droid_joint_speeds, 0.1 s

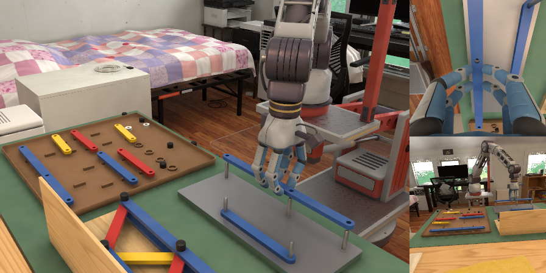R joints -34 37 93 0 50 34, 815 335 77, 0 0 -100, 100 0 0, 15, tips 18 -16 146, 18 15 147, -18 15 146, -18 -16 146. Torso joints 291. Base. Camera 1381 802 508, -57 -71 -42, -78 62 1

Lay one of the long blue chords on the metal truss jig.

[0.00, 0.02, 0.02, 0.00, -0.04, 0.00, 1.00, 0.000, 0.000, 0.000, 0.000, 0.000, 0.000, 0.000, 0.000, 0.000, 0.000, 0.000, 0.000, 0.000, 0.000, 0.000, 0.00]
